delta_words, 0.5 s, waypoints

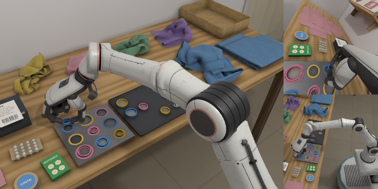R -253 707 665, 0 100 -1, -100 0 -4, 12, tips 24 43 154, 25 88 156, 9 64 89, -15 61 80, -31 59 72. Camera 1529, 1 65 76, 100 -2 0

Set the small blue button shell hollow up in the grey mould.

R down 16 tipaway 0 close 12t501503499i501497498m500500500r500500500l501499500
